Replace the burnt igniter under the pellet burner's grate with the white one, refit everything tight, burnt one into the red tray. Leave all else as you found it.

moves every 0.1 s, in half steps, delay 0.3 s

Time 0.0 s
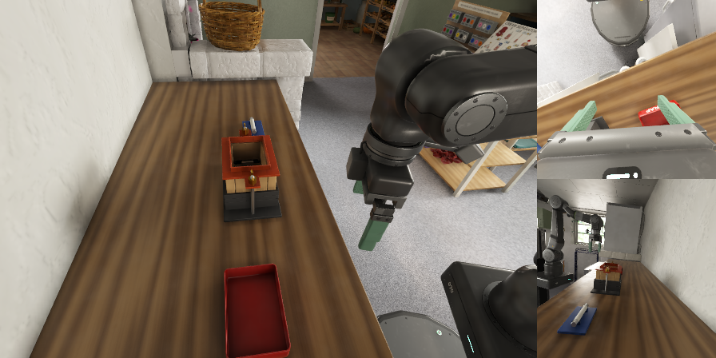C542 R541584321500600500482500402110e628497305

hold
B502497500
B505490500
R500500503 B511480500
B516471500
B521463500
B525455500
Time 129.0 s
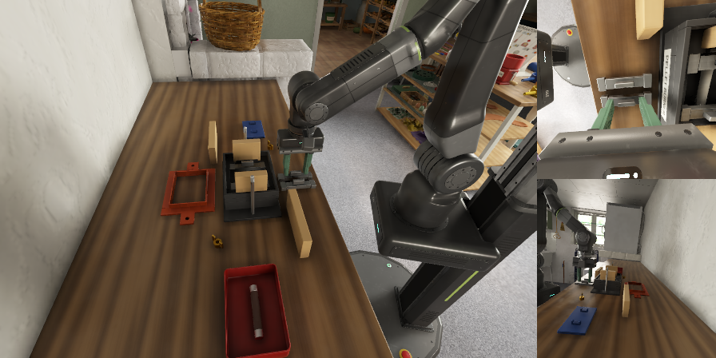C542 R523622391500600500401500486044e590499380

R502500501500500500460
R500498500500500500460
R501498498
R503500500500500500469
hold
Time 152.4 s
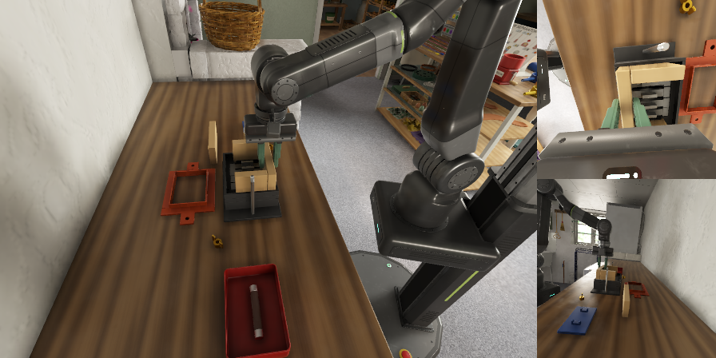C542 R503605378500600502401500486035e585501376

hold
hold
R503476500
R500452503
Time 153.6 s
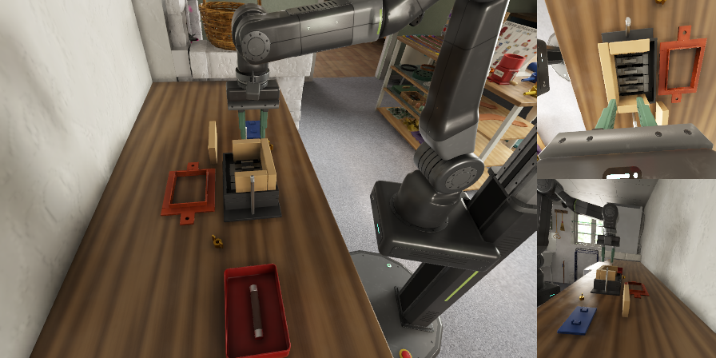C542 R489590392500600502401501486035e577504381

R430508575
R432514572
R443536560500500500500
R456556547
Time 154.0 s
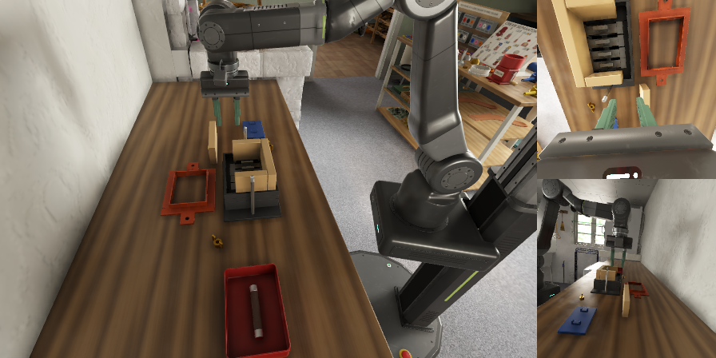C542 R473592409500600501401500486035e561513387

R473556527
R490546510
R500532500
R503522500
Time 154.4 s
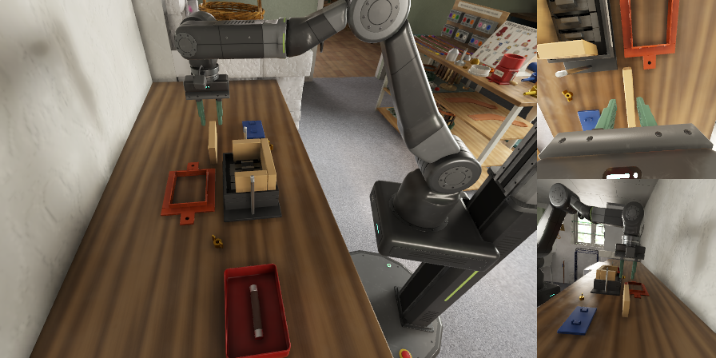C542 R462602419501600500401501486035e548522392

hold
hold
hold
hold
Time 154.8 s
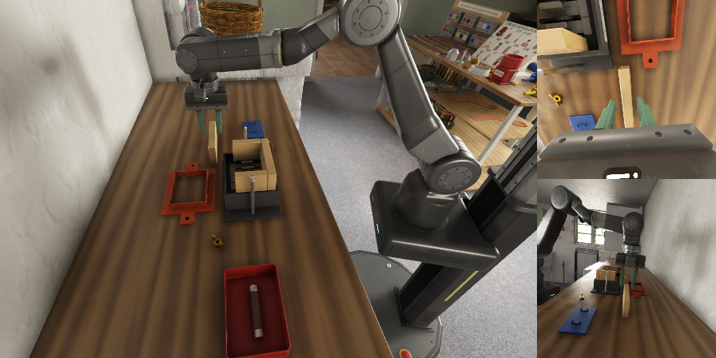C542 R462608419500600501401501486035e547523392

R500518500499498502500
R500538500
R501540498497500500500
R501530498
R503516500
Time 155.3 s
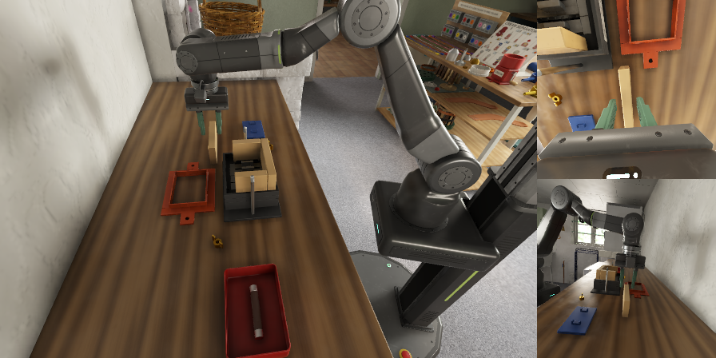C542 R462610419500600500401500486035e546524392

hold
hold
R503498500502500501464
hold
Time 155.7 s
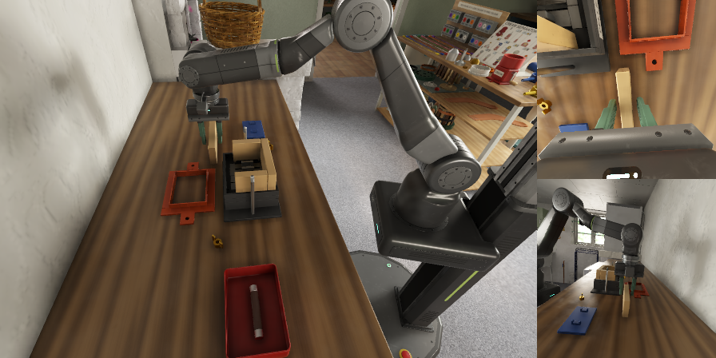C542 R461616419500600499401500486035e545525393

R503498500500500500500
hold
hold
hold
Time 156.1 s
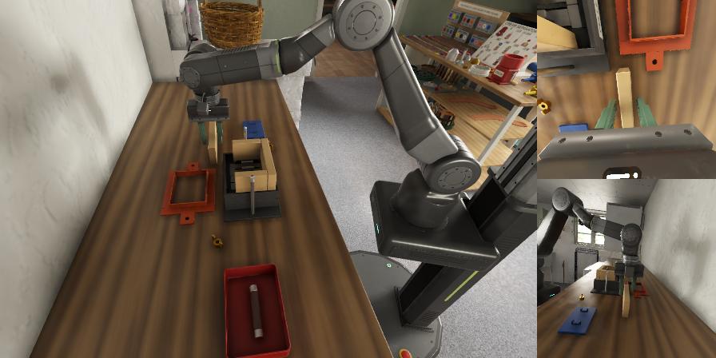C542 R462616419499600500401499486025e545525392

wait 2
R503480490
R502460474
R501448444502500501500
R503450418
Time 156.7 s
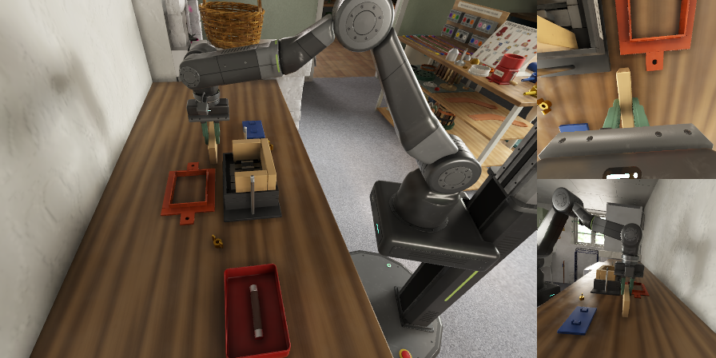C542 R462615418500600499401500486019e545525392

R513454405503500500500
R520460405503500500500
R524462406
R529462410502500501500
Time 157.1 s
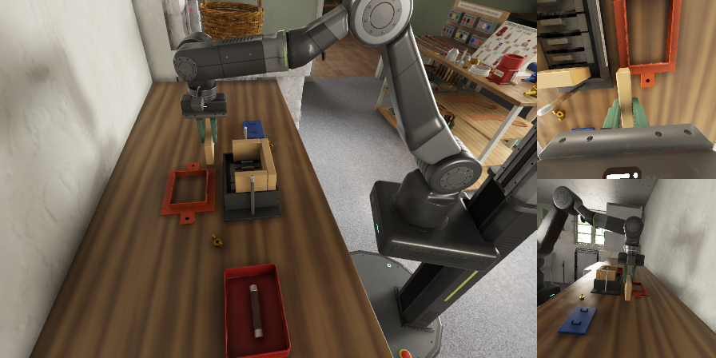C542 R463605402500600501401500486019e550520384

R542464419
R554468430503500500500
R551484451
R538500468502500501500
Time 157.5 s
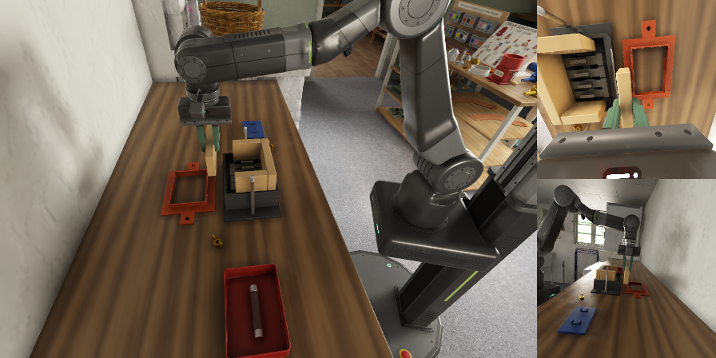C542 R470598382499600502401499486019e560513376

R521510485
R509510494
R503506500
hold
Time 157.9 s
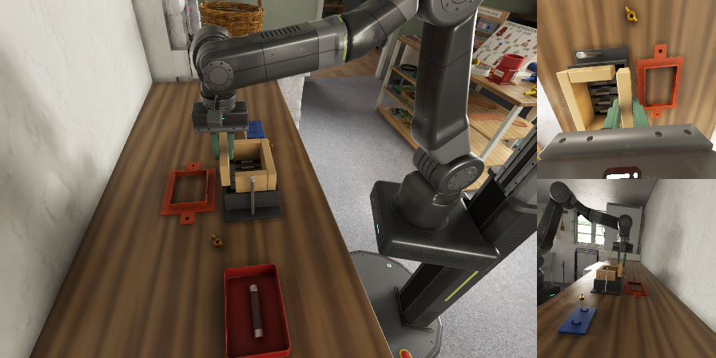C542 R478597374499600503401499486019e567509373

hold
hold
R510500503501500498500
R515506503
R513510502
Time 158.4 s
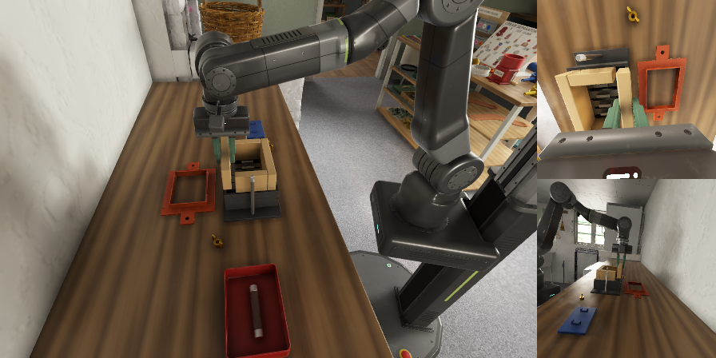C542 R478598374499600503401499486019e566510373

R509510502
R506506499
R502500497
R502500497497500500500
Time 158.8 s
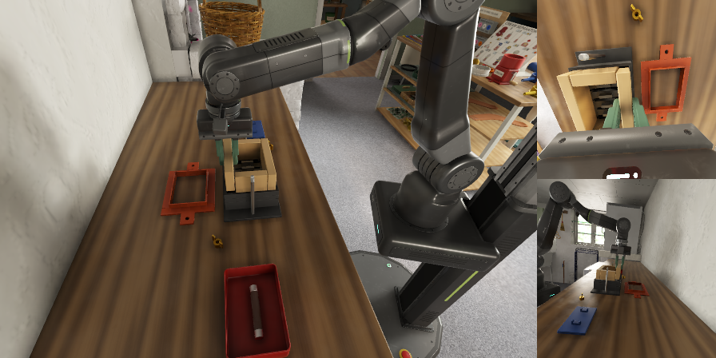C542 R480601375500600504401500486019e567509373

R502502501494500501500
R502506504496500499500
R502508504497500498500
R500508503
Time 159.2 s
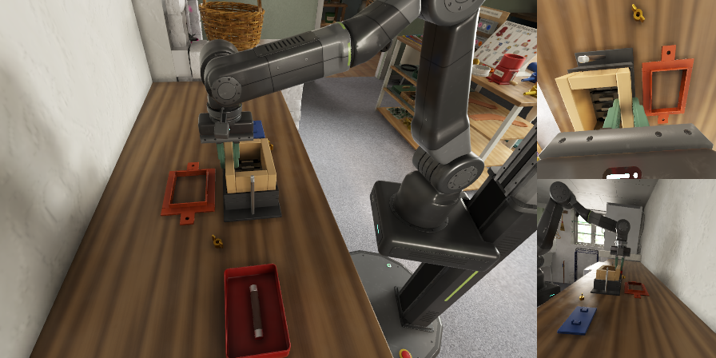C542 R480602374500600502401500486019e567509373

R500504503
R503500502
R504498501
hold
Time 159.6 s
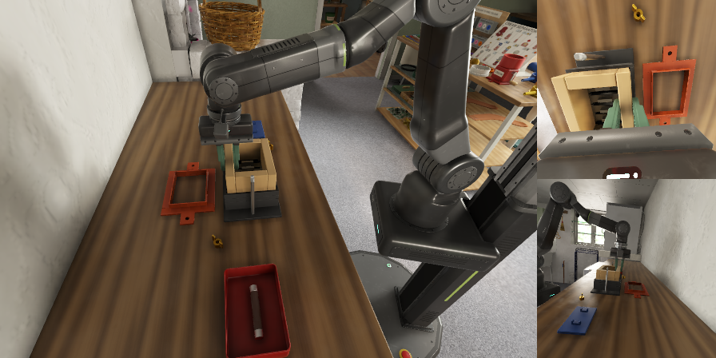C542 R480604375501600500401501486019e565510374

hold
R502500501500500500516
hold
hold
hold
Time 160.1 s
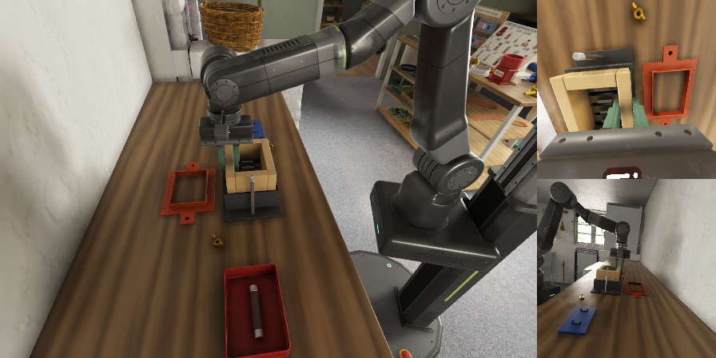C542 R480605375501600500401501486019e565510374

hold
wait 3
R502472501
R500446500499500502540
R487426501499500502540
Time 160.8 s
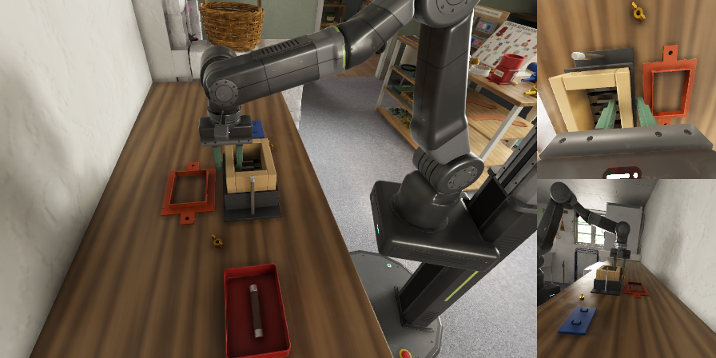C542 R480605375501600500401501486035e565510374

R468426504500500500540
R438458507500500500540
R416500506502500501540
R409540505502500501535
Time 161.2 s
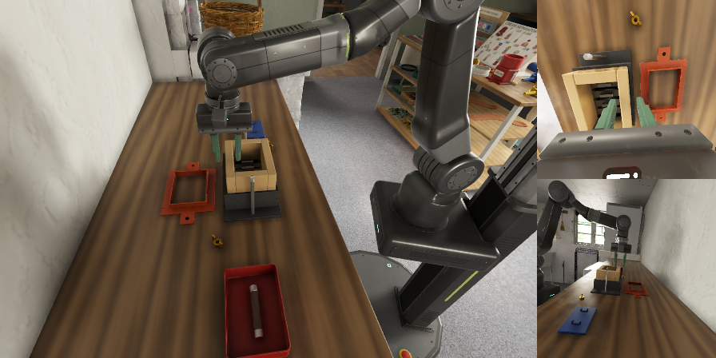C542 R477592375500600499401500486037e566510374

R418564504
R442582505
R468592504
R486580502
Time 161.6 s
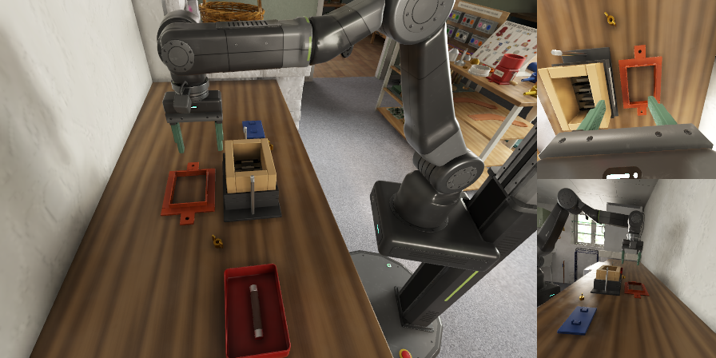C542 R459595376500600500401500486081e549522373

R497560500
R502538501
R504524501
hold
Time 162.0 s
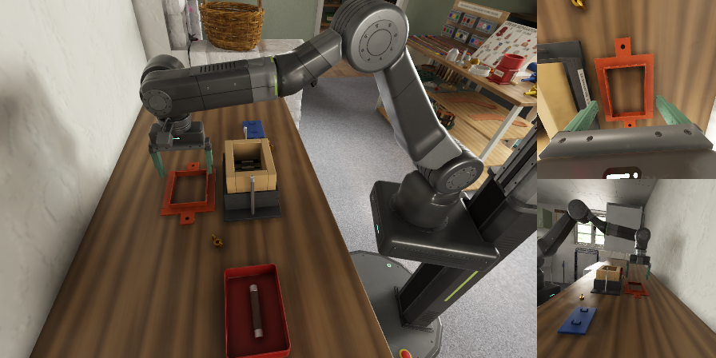C542 R452613376500600500401500486104e541529372

R502502501
R502498501
hold
hold
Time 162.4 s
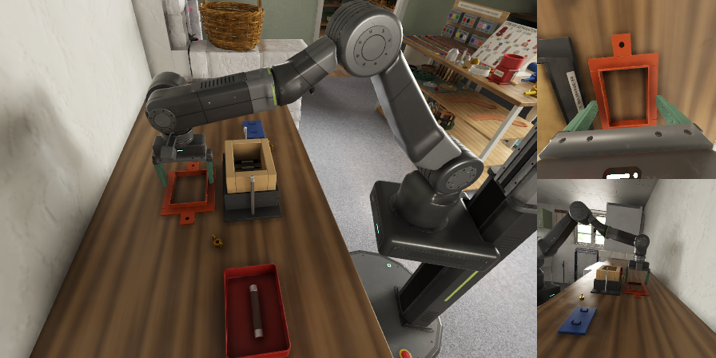C542 R452618376500600500401500486104e541530372

hold
R502510501
R502522501
R502524501498502499500
R502518501
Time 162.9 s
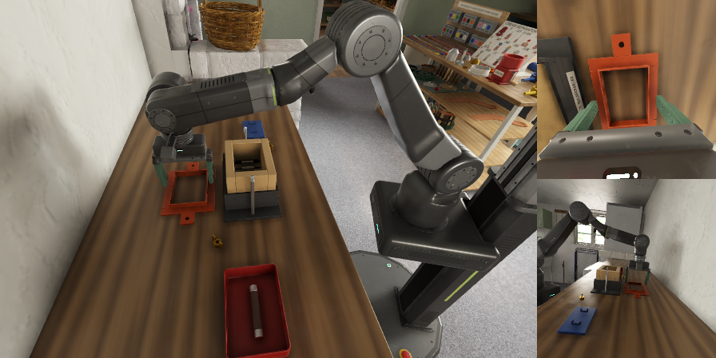C542 R452619376500600500401500486104e540530372

hold
hold
R503498500502500501460
R503500500500500500460
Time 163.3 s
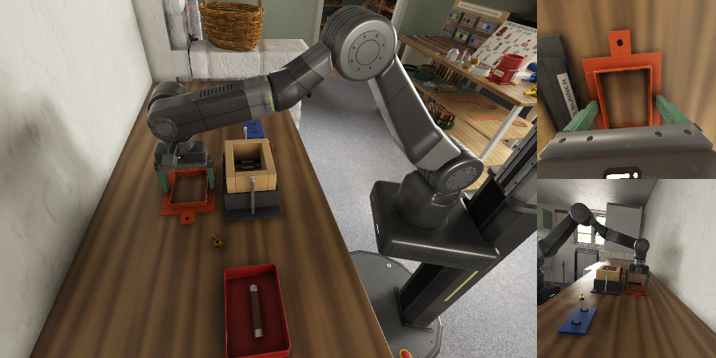C542 R452623376500600499401500487104e539531372

R503498500500500500460
R503498502
hold
R502498501500500500460
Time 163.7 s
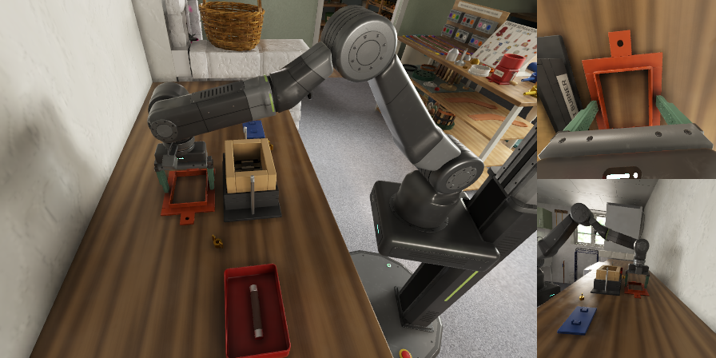C542 R452623376500600500401500487104e539531372

R502498501500500500490
R502498501500500500490
R502498501500500500490
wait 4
R502478501
R502452501
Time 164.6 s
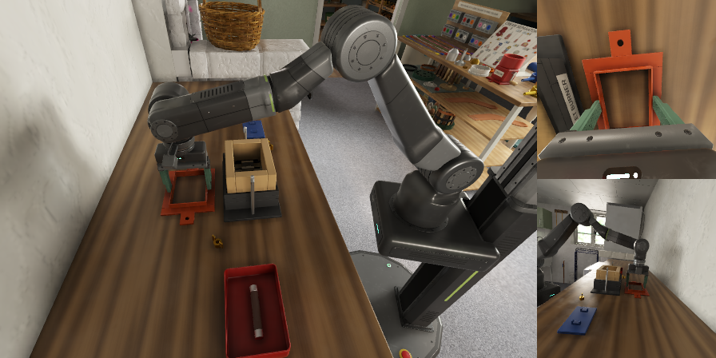C542 R452623376500600500401500487090e539531372

R504422501
R507400500
R518396503
R531402505
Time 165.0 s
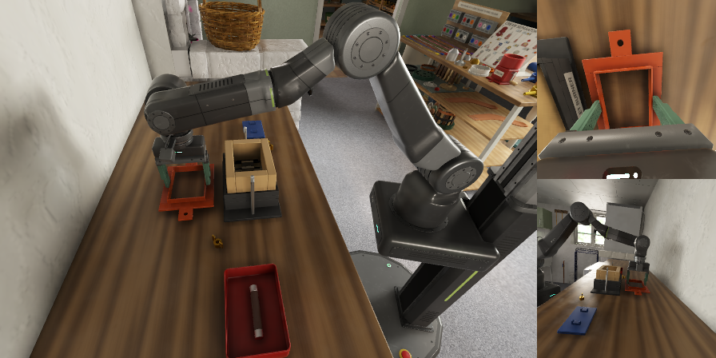C542 R452615376500600500401500487090e542529372

R552414506
R568424508
R581436508
R587446510
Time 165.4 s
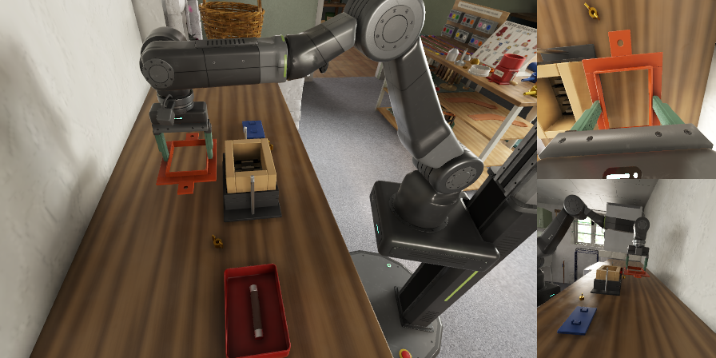C542 R459594377500600500401500487090e551520373

R590452509
R590462509
R578490508
R562516506
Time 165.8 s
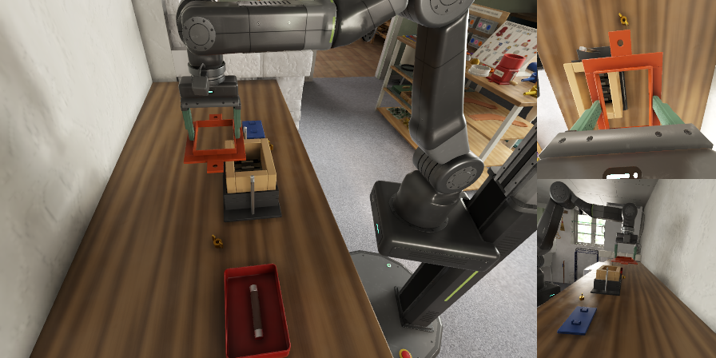C542 R477582379500600500401500487090e569508376

R536532504
R516534502
R506528502
R504518501
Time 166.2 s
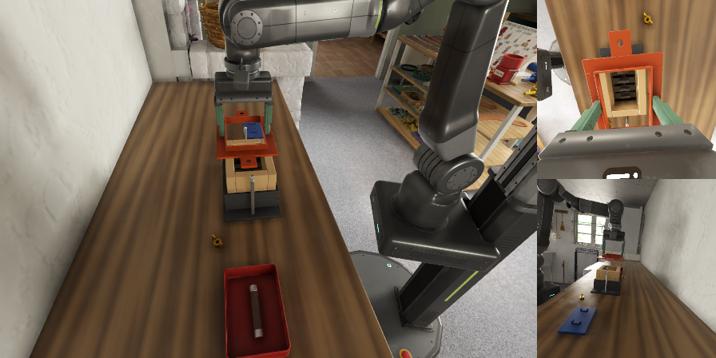C542 R491584380500600500401500487090e580503377

hold
R503498500
hold
hold
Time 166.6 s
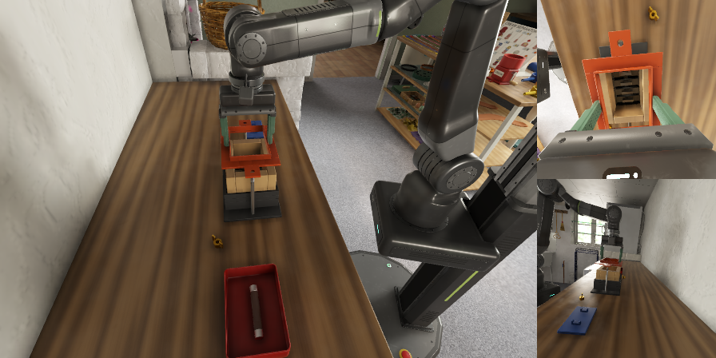C542 R491590380500600500401500487090e580503377

R502502501499500502500
R502512501
R502518501
R503518500
R503516500
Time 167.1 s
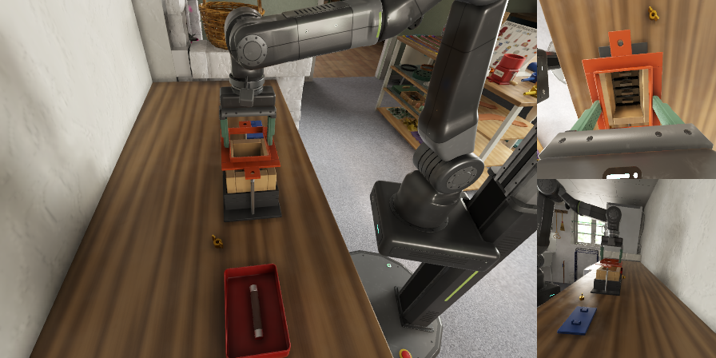C542 R491591380499600499401499487090e579503377

R503512500
R502508501
R502504501
hold
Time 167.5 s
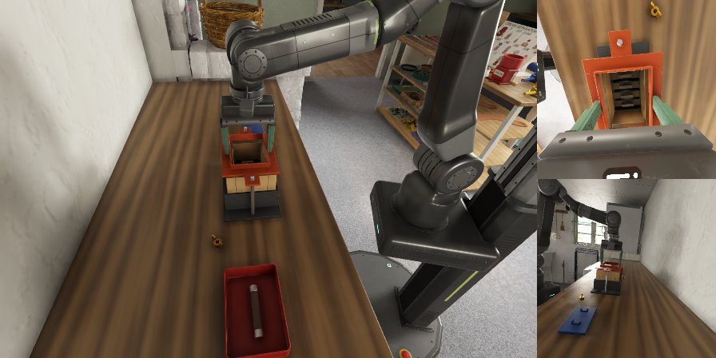C542 R491596380500600500401500487090e578504377

hold
R503500500500500500515
hold
hold
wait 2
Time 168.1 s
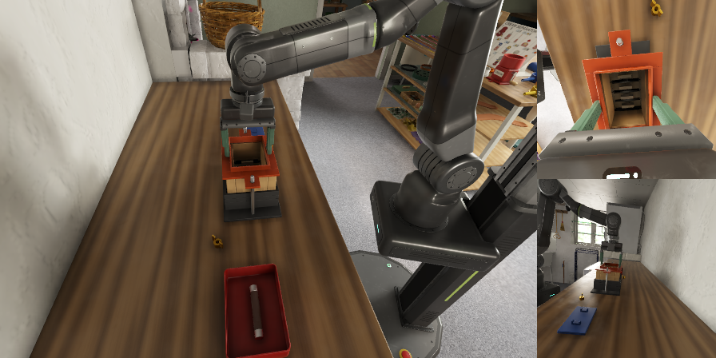C542 R491597380500600500401500487090e577504377

hold
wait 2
R503476502499498502500
R506452509499498502460
R511440528500494500460
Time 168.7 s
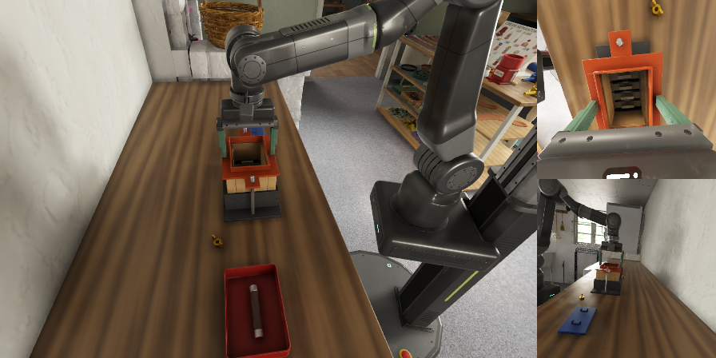C542 R491597380500600500401500487105e577504377

R518442550500490500460
R526468573500486500460
R533496591500482500460
R533514596500480500469
